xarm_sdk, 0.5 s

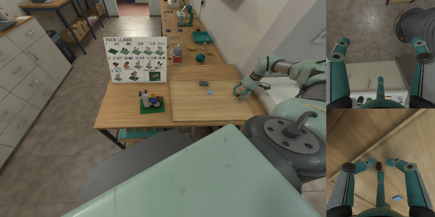R 290 -725 870, 0 0 -100, 1 100 0, 32, tips 0 -24 146, 21 12 147, -20 12 146. L 291 447 1167, 0 0 -100, 0 -100 0, 142, tips 0 82 147, 71 -41 147, -71 -41 147. Base. Head -27 56. Camera 87 -33 1437, 50 -25 -83, -45 -89 0
right.set_servo_cartesian([290.4, -724.9, 869.8, 180.0, -0.2, 179.2])
right.set_gripper_position(189)
right.move_thumb(0.0, -24.1, 146.4)
right.move_index(20.6, 11.7, 146.6)
right.move_middle(-20.4, 12.0, 146.5)
left.set_servo_cartesian([290.7, 447.3, 1167.0, 180.0, 0.1, 0.0])
left.set_gripper_position(850)
left.move_thumb(0.0, 82.0, 146.6)
left.move_index(71.1, -41.0, 146.5)
left.move_middle(-71.1, -41.0, 146.5)
base.move(0.0, 0.0, 0.0)
head.move(-26.8, 56.0)

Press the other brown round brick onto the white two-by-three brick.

right.set_gripper_position(84)
right.move_thumb(0.0, -15.2, 146.4)
right.move_index(12.9, 7.2, 146.6)
right.move_middle(-12.8, 7.3, 146.5)
left.set_servo_cartesian([290.6, 447.2, 1167.0, 179.9, 0.1, 0.0])
base.move(0.0, -0.1, 0.0)
